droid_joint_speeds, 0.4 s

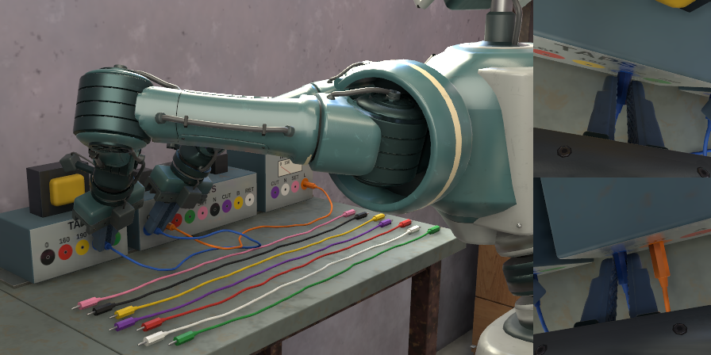R joints 90 -10 -107 54 -105 54 -102, 602 143 835, 49 21 -85, 0 -97 -25, 11. L joints 103 49 -122 92 -98 38 -128, 599 257 835, 51 -18 -84, 1 -98 22, 11. Torso joints 307. Base. Camera -444 943 1253, 67 -70 -24, -72 -69 0

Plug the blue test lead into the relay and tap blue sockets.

[0.00, 0.00, -0.01, 0.00, -0.01, 0.00, 0.01, 0.79, 0.00, 0.00, 0.00, 0.00, 0.00, 0.00, -0.01, 0.79, 0.000, -0.001, 0.000, 0.001]
